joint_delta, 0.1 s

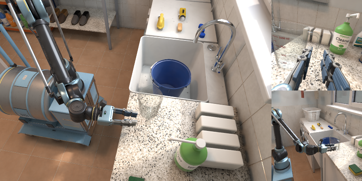R joints 52 4 129 81 58 97, 803 -349 91, 98 11 -15, 10 -99 -4, 31. Camera 875 -707 827, -9 57 -81, 99 17 0

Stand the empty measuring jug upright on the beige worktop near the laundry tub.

R548460472504547491540
